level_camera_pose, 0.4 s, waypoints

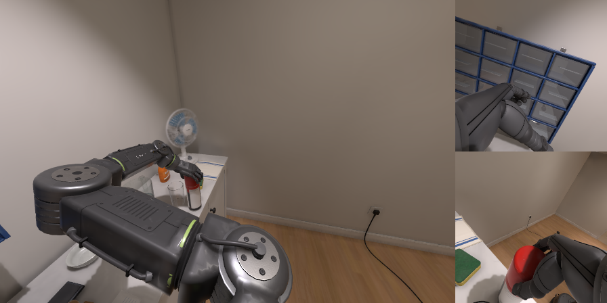R -162 400 567, 0 95 31, 100 -2 6, 58, tips 16 5 104, 19 75 105, 4 76 105, -11 70 102, -23 71 92. L -414 142 94, -28 49 83, 96 8 28, 81, tips 13 10 103, 18 -89 104, 3 -90 105, -11 -90 102, -24 -88 86. Camera 1375, 0 43 90, 100 0 0
R459600392500595531600498506058t500500500i500500500m500500500r500500500l500500500 L397536274472549583596508528081t500500500i500500500m500500500r500500500l500500500

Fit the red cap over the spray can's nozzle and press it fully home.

R459605392500595530600499505043t499533494i498482499m500490499r500496499 L396536274472549582596508528081
